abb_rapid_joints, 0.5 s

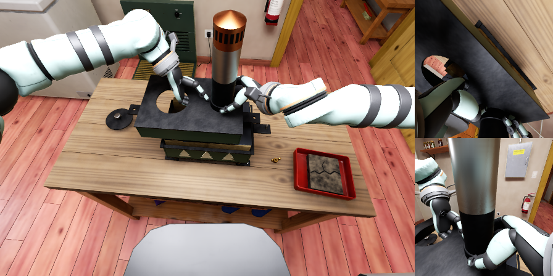R joints 67 63 -68 132 44 -61 139, 454 -45 237, 9 70 -71, 100 -9 4, 51, tips 12 8 105, 20 73 105, 6 72 105. L joints 80 44 -71 84 149 -84 167, 473 -5 225, -17 -95 -27, 37 -31 87, 0, tips 7 -42 99, 19 -46 105, 7 -51 108. Torso joints 269. Base. Camera 121 -1 601, 52 0 -85, -1 -100 0
T_ROB_R: MoveAbsJ [67.4,62.6,-68.4,132.0,44.5,-61.2,139.1], vmax, fine, tool0;
T_ROB_R: g_MoveTo 51.4;
T_ROB_R: Set_thumb [12.2,8.4,104.6];
T_ROB_R: Set_index [20.1,72.6,105.5];
T_ROB_R: Set_middle [5.9,72.3,104.8];
T_ROB_L: MoveAbsJ [80.3,43.8,-71.1,84.0,149.4,-84.3,166.8], vmax, fine, tool0;
T_ROB_L: g_MoveTo 0.0;
T_ROB_L: Set_thumb [6.9,-41.8,99.2];
T_ROB_L: Set_index [18.7,-46.1,104.9];
T_ROB_L: Set_middle [7.0,-51.0,107.6];
Set_torso [269.3];
Set_base [0.0,0.0,0.0];

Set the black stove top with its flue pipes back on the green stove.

T_ROB_R: MoveAbsJ [64.7,67.4,-68.3,132.0,43.5,-55.0,134.8], vmax, fine, tool0;
T_ROB_R: g_MoveTo 36.4;
T_ROB_R: Set_thumb [16.8,39.4,97.6];
T_ROB_R: Set_index [19.0,55.8,103.5];
T_ROB_R: Set_middle [4.5,57.5,102.5];
T_ROB_L: MoveAbsJ [81.4,39.2,-72.2,80.8,148.2,-83.1,168.0], vmax, fine, tool0;
T_ROB_L: g_MoveTo 0.6;
T_ROB_L: Set_thumb [16.7,-62.0,86.5];
T_ROB_L: Set_index [16.2,-28.7,96.2];
T_ROB_L: Set_middle [3.3,-27.1,93.6];
Set_base [0.0,-0.1,0.0];
